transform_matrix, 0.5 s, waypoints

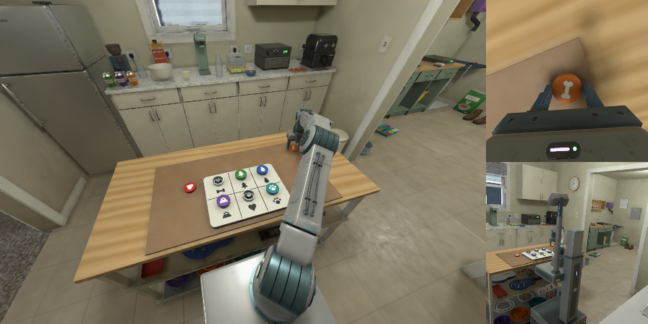R 655 -409 32, 14 -4 -99, -29 -96 0, 58. Base. Camera 3 123 651, 69 -22 -69, -30 -95 0
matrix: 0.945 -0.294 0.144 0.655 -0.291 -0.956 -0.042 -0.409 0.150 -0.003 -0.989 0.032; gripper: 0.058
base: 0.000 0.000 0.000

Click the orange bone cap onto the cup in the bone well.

matrix: 0.833 -0.547 0.079 0.619 -0.545 -0.837 -0.050 -0.276 0.093 -0.002 -0.996 0.089; gripper: 0.049
